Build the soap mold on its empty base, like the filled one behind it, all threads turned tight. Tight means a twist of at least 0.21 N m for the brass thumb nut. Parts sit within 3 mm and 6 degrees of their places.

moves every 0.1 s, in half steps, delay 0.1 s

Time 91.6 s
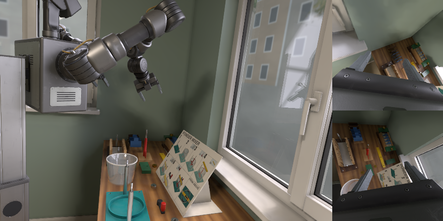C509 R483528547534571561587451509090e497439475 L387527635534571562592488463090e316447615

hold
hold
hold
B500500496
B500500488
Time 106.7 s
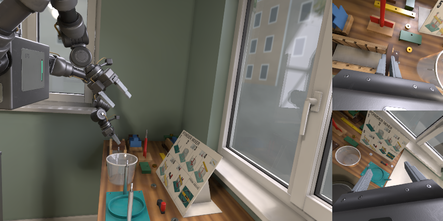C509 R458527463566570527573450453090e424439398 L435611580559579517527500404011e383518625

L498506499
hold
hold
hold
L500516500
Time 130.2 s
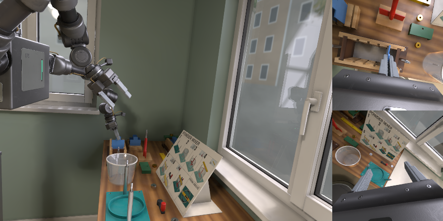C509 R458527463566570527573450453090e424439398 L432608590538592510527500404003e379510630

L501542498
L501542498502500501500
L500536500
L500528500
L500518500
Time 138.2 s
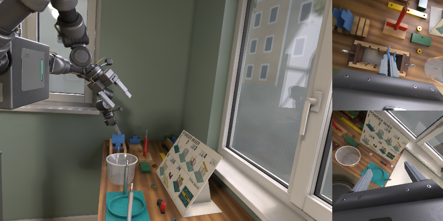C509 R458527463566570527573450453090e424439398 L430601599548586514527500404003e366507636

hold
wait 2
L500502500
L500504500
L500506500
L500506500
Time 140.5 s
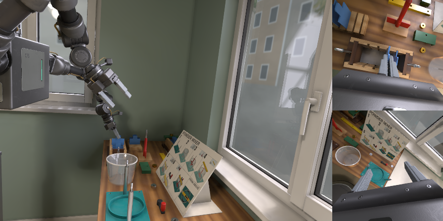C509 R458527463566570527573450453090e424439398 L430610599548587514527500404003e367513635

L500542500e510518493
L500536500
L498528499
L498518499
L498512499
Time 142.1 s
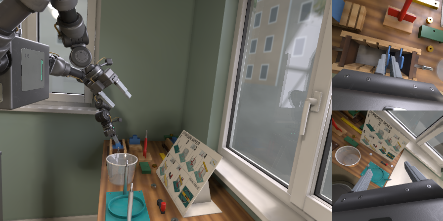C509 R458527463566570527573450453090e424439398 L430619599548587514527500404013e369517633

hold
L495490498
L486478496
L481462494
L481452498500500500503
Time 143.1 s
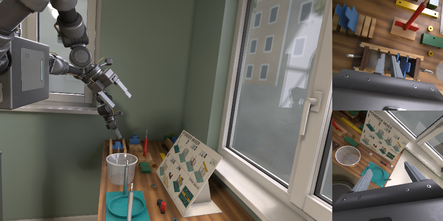C509 R458527463566570527573450453090e424439398 L432610615548587514527500404016e359510638

L533504608e494488504
L532504608
L532506608500500500500
L529506598
L527506588
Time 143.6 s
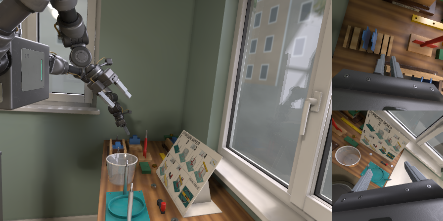C509 R458527463566570527573450453090e424439398 L440612643548587513527499404016e359510638

L520504565
L513502545
L507500525
L504500511
hold
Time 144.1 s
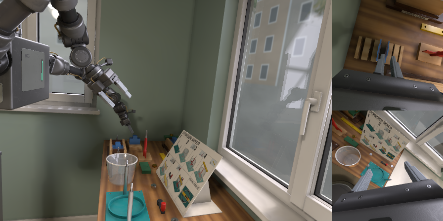C509 R458527463566570527573450453090e424439398 L444612654548587513527499404016e363511637

hold
hold
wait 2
L512516503
L523534508502498501500
L527544508
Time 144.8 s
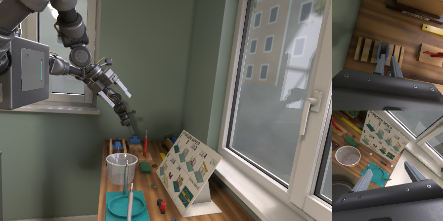C509 R458527463566570527573450453090e424439398 L446616655548587514527500404016e366514635

L524540506
L515530505
L510518502
L504508502
hold
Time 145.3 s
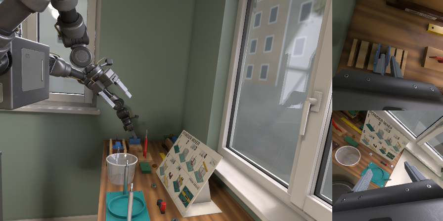C509 R458527463566570527573450453090e424439398 L450623656548587514528500404016e372520631

hold
L500500500500500500484
hold
hold
hold
hold
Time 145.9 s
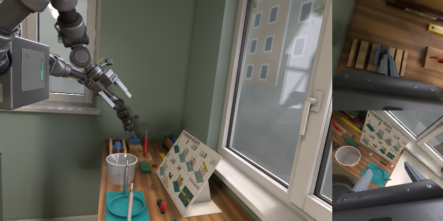C509 R458527463566570527573450453090e424439398 L450623656548587514528500404003e372520631

hold
L500484500
L501464498
L499444497
L496430494e478448521
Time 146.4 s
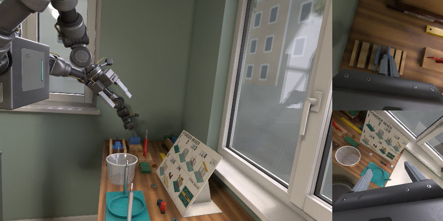C509 R459527463566570527573450453090e424439398 L450617656548587514528500404003e370516633

L490414483e467438525
L483406464
L473418438500502500500
L462438416
L454464399
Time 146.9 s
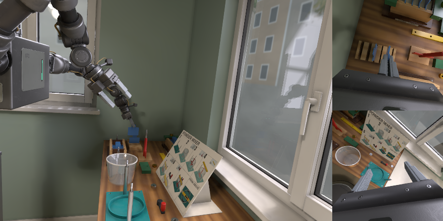C509 R458527463566570527573450453090e424439398 L444596644548586514527501404003e358503640

L452488394
L451508391
L453520392e505506498
L455524402
L462524418
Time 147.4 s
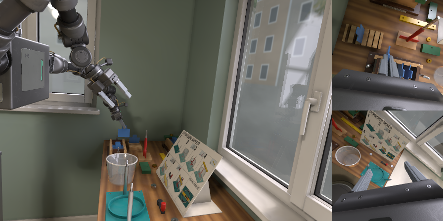C509 R458527463566570527573450453090e424439398 L432597617548586515527501404003e355503640

L471522437
L483514460
L490508478
L496504489
hold
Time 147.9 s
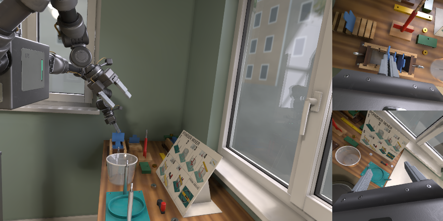C509 R458527463566570527573450453090e424439398 L427601607548586514527501404003e358506639

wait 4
L500502500
L498504499498500499500
L498506499
L500508500
L500508500
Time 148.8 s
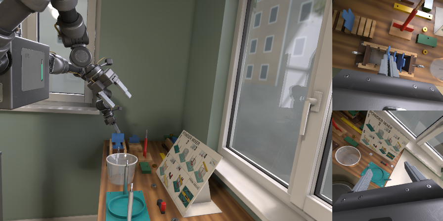C509 R458527463566570527573450453090e424439398 L427602607548586513527500404003e358506639

L500510500
L500510500
L500510500
L498510499
L498510499
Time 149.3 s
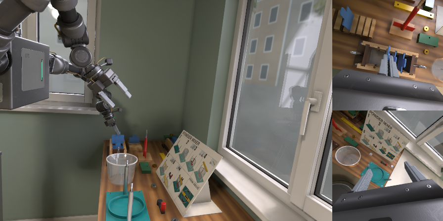C509 R458527463566570527573450453090e424439398 L427604607548586513527500404003e359508639

L500510500
L502508501
L500508500
hold
hold
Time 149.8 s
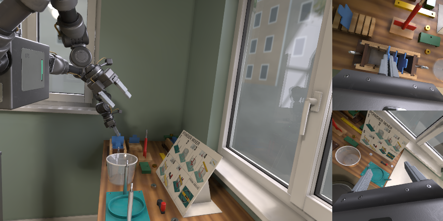C509 R458527463566570527573450453090e424439398 L427607607548586513527500404003e359509639

hold
L501514498
L501532498
L500542500
L500542500e515520491
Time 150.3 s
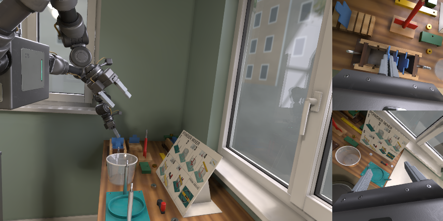C509 R458527463566570527573450453090e424439398 L427611607548587513527500404003e360512638

L500534500e514514493
L501526498
L500518500
L498512499
L498506499
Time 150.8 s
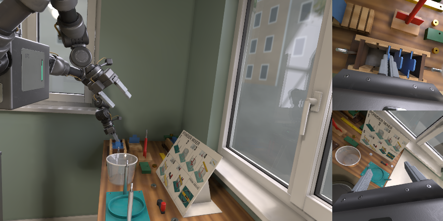C509 R458527463566570527573450453090e424439398 L427619607548586513527500404003e363515636

hold
hold
L500500500
hold
hold
hold
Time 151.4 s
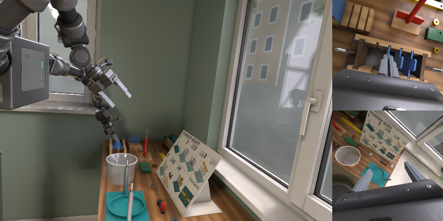C509 R458527463566570527573450453090e424439398 L427619607548587513527500404003e363515636

L500500500500500500510
hold
hold
hold
hold
L493488497
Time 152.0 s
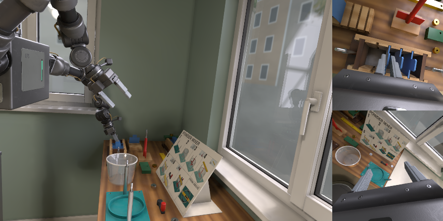C509 R458527463566570527573450453090e424439398 L427619607548587513527500404013e363515636

L485474495
L482458501
L486450511500500500503
L508462547
L527486588
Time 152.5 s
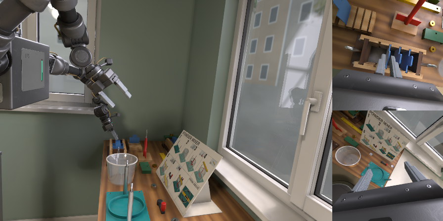C509 R458527463566570527573450453090e424439398 L424610608548586513527500404016e356510639

L538502617
L540506624e495492502
L540506624502500501500e512492499
L540506622
L538506613
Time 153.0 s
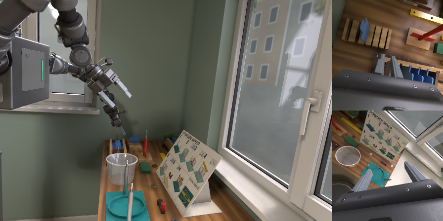C509 R458527463566570527573450453090e424439398 L434611638548587513527500404016e356508640

L532506601
L525504578
L516504557
L510502533
L504500515
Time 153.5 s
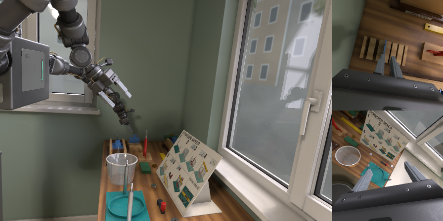C509 R458527463566570527573450453090e424439398 L442612660548587513527500404016e362511637

hold
L500500500
hold
hold
hold
L511518505
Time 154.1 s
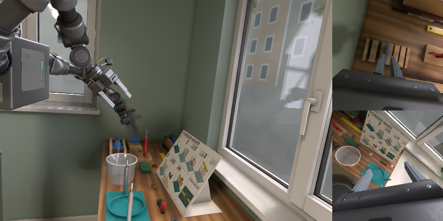C509 R458527463566570527573450453090e424439398 L442612661548587514527500404016e362511637

L521534507
L525542507
L523538508
L517530505
L511520505
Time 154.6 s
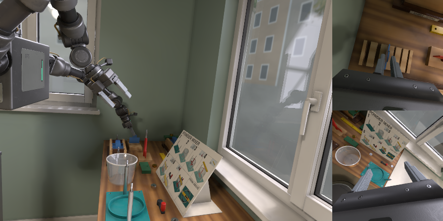C509 R459527463566571527573450453090e424439398 L447621663548587514527500404016e371519632

hold
L500502500
hold
hold
L500500500500498500484
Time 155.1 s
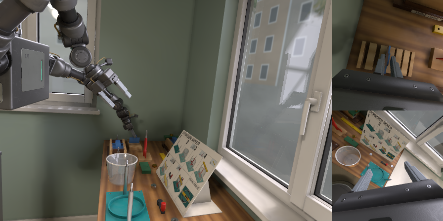C509 R458527463566570527573450453090e424439398 L448623663548587514527500404016e372521631

hold
hold
hold
hold
hold
L500482500
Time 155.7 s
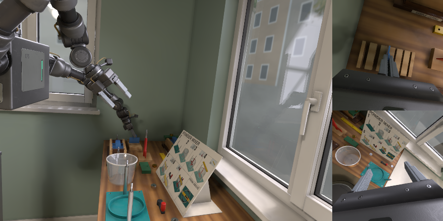C509 R458527463566570527573450453090e424439398 L448623663548587514528500404003e372521631

L500462500
L498442495
L493432486
L481422463500502500500
L470420439e439436530
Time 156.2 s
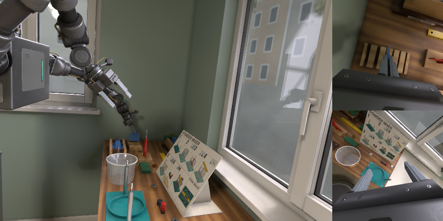C509 R458527463566570527573450453090e424439398 L447610661548587514528501404003e364510637

L462426418
L458438407
L454448401
L453456399
L451472393
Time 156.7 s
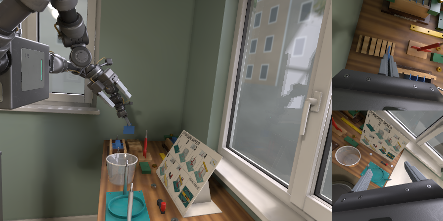C509 R458527463566570527573450453090e424439398 L436593639548586514527501404003e349500642

L451488393
L457518409
L469542432e519514497
L483550460e524514495
L494542484498502499500
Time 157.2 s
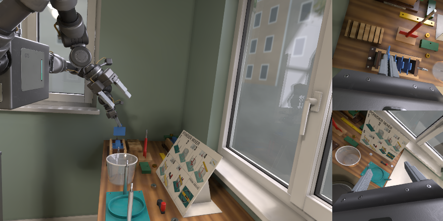C509 R458527463566570527573450453090e424439398 L425596617548587514527501404003e350502641

L497526497
L498512499
hold
hold
L500500500
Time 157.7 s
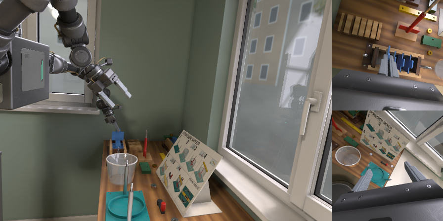C509 R458527463566570527573450453090e424439398 L425601616548586513526500404003e351504641

hold
hold
hold
L500500500
L500502500
L500506500500498500500
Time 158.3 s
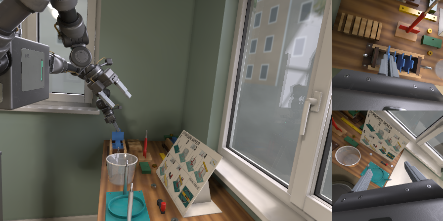C509 R458527463566570527573450453090e424439398 L425601616548586513526500404003e351504641

L500508500
L498508499
L498508499
L498510499
L501510498
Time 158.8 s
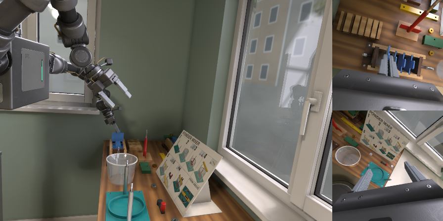C509 R458527463566570527573450453090e424439398 L425604616548587514527500404003e352505641

L501510498
L500510500
L499510502
L500510500
L500508500
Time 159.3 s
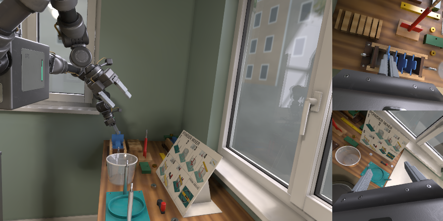C509 R458527463566570527573450453090e424439398 L425606616548587513527500404003e353506641

hold
hold
L498500499
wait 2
L500500500
L500508500
L500524500
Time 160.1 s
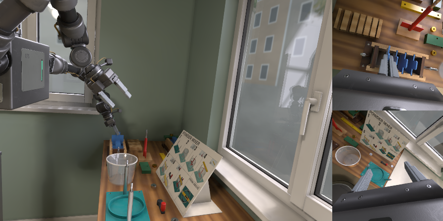C509 R458527463566570527573450453090e424439398 L425608616548587513527500404003e353507640

L500538500
L500544500
L500540500
L500532500
L500524500
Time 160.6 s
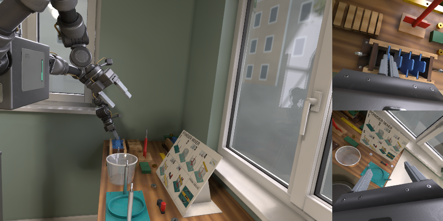C509 R458527463566570527573450453090e424439398 L425617616548587513527500404003e357512639

L498516499
L500508500
hold
hold
hold
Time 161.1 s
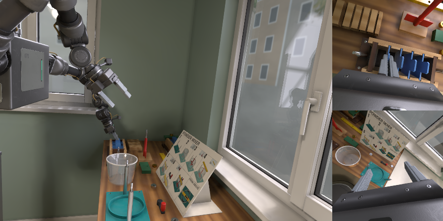C509 R458527463566570527573450453090e424439398 L425619616548586514527500404003e358513638

L501502503
hold
hold
L500502500
L500500500
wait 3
L500500500500500500510
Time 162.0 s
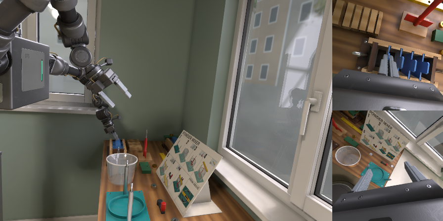C509 R458527463566570527573450453090e424439398 L425619616548586514527500404003e357513638

hold
hold
hold
L498496499
L489486495
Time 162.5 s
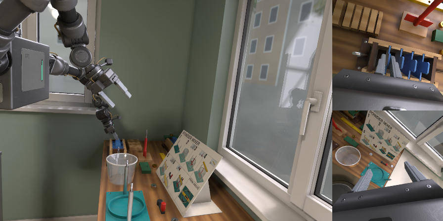C509 R458527463566570527573450453090e424439398 L425619616548586514527500404013e357513638

L481472494
L477450492
L487432494500500500540
L519416506500500500540
L556410518500500500540
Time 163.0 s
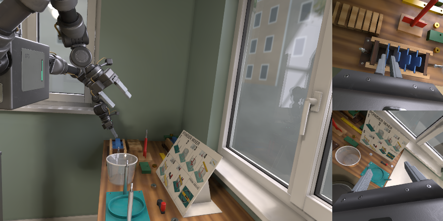C509 R458527463566570527573450453090e424439398 L422607615549586514527500404013e350507641

L583414525500500500540
L594422530500500500540e548464490
L594430530499500502527e556466487
L583438525e553470488
L564454519e542480488
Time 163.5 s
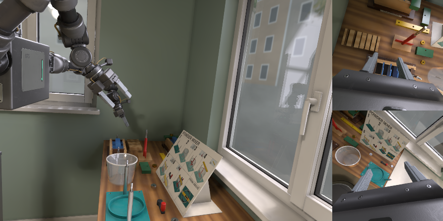C509 R459527463566570527573450453090e424439398 L443587622548587513527499404053e361498639

L544468515e530486491
L523484508
hold
hold
hold
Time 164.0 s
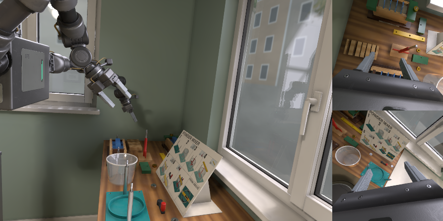C509 R458527463566570527573450453090e424439398 L451581624548587513527499404070e365496637

hold
hold
B501500499
B509500491
B524500478
L508502497 B539499464
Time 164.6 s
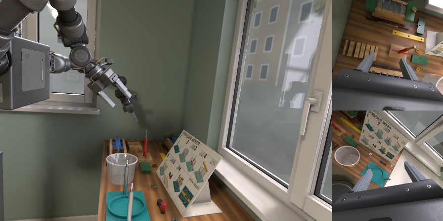C509 R460526460567570525571450451090e426439396 L457580621549586512524499403070e373496637

R517508496 B550498454
B556497449
B557497449
B553498453
L491494500501500498500 B543498462
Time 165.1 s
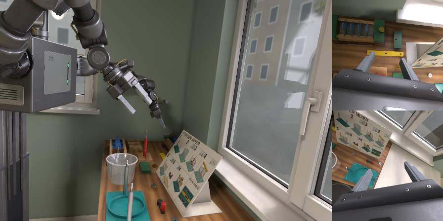C509 R485528437569571513562451439090e437439381 L511582596550587503507500400070e429496627

B530499472
B514500487
R491496505 L489496506
hold
hold
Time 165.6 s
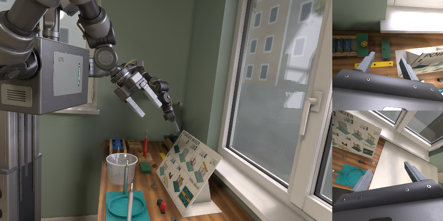C509 R490527431570570509558450436090e440439377 L523581588550586501502500400070e444496623

hold
hold
hold
hold
hold
